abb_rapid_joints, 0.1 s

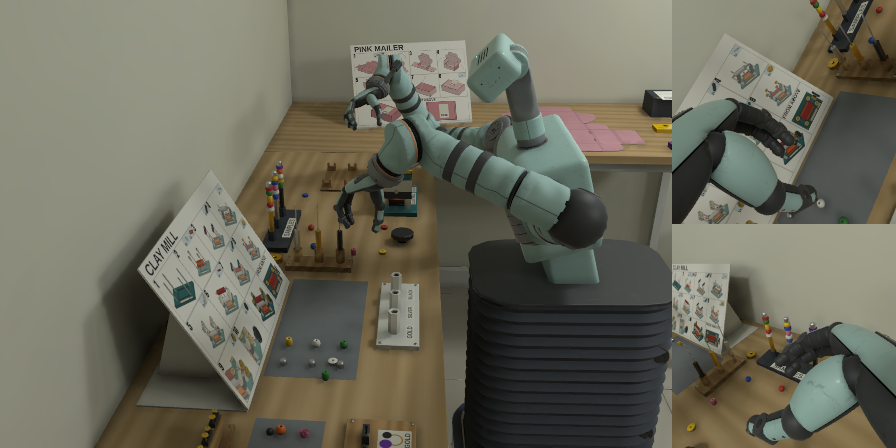R joints 54 61 15 113 136 -105 89, 476 -215 237, -22 77 -60, 96 26 -3, 50, tips 13 8 104, 20 71 105, 5 71 106. L joints 83 119 -41 114 143 -81 25, 452 359 228, 0 1 -100, -91 43 0, 40, tips 12 -13 104, 20 -66 105, 5 -66 105. Torso joints 128. Base. Camera 376 1526 783, 10 -90 -43, -100 -9 -2
T_ROB_R: MoveAbsJ [53.8,61.1,15.2,113.3,136.2,-105.1,89.3], vmax, fine, tool0;
T_ROB_R: g_MoveTo 50.4;
T_ROB_R: Set_thumb [12.8,7.7,104.4];
T_ROB_R: Set_index [19.8,70.7,105.4];
T_ROB_R: Set_middle [5.2,70.7,105.5];
T_ROB_L: MoveAbsJ [82.8,119.1,-41.0,113.8,143.2,-80.5,24.7], vmax, fine, tool0;
T_ROB_L: g_MoveTo 40.3;
T_ROB_L: Set_thumb [12.5,-13.0,104.2];
T_ROB_L: Set_index [19.8,-65.8,104.7];
T_ROB_L: Set_middle [5.0,-65.9,105.1];
Set_torso [128.2];
Set_base [0.0,0.0,0.0];

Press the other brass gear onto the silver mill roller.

T_ROB_R: MoveAbsJ [64.8,58.4,5.4,111.4,132.0,-106.7,87.4], vmax, fine, tool0;
T_ROB_R: g_MoveTo 50.5;
T_ROB_R: Set_thumb [12.9,7.2,104.5];
T_ROB_R: Set_index [19.9,70.5,105.4];
T_ROB_R: Set_middle [5.2,71.1,105.5];
T_ROB_L: MoveAbsJ [82.8,119.1,-41.1,113.8,143.2,-80.4,24.6], vmax, fine, tool0;
T_ROB_L: g_MoveTo 39.9;
T_ROB_L: Set_thumb [12.6,-12.8,104.0];
T_ROB_L: Set_index [19.7,-66.2,104.7];
T_ROB_L: Set_middle [5.0,-66.1,105.1];
Set_base [0.0,0.2,0.0];
